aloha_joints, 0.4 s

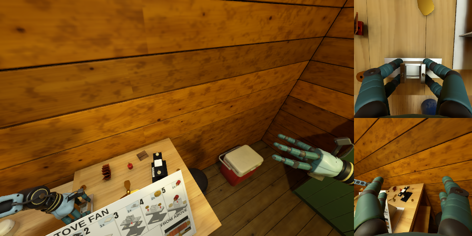R joints -15 35 38 112 -62 73 -131, 438 -327 370, 60 80 -7, 73 -58 -37, 112, tips 19 -66 131, 19 66 131, -19 66 131, -19 -66 131. L joints 38 95 -89 104 -75 30 -157, 298 440 39, 15 -25 -96, -86 -51 0, 38, tips 19 26 130, 19 -27 131, -19 -27 131, -19 27 131. Torso joints 851. Base. Camera 138 7 713, 78 5 -62, 7 -100 0
[0.663, 1.665, -1.555, 1.810, -1.308, 0.522, -2.743, 0.34, 0.019, 0.026, 0.130, 0.019, -0.027, 0.131, -0.019, -0.027, 0.131, -0.019, 0.027, 0.131, -0.257, 0.610, 0.658, 1.955, -1.079, 1.278, -2.280, 1.00, 0.019, -0.066, 0.131, 0.019, 0.066, 0.131, -0.019, 0.066, 0.131, -0.019, -0.066, 0.131, 0.851, 0.000, 0.000, 0.000]

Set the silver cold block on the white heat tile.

[0.678, 1.727, -1.524, 1.868, -1.306, 0.566, -2.729, 0.20, 0.019, -0.003, 0.118, 0.019, 0.016, 0.107, -0.019, 0.016, 0.107, -0.019, -0.016, 0.107, -0.257, 0.610, 0.658, 1.954, -1.079, 1.278, -2.281, 1.00, 0.019, -0.066, 0.131, 0.019, 0.066, 0.131, -0.019, 0.066, 0.131, -0.019, -0.066, 0.131, 0.851, 0.000, 0.000, 0.000]
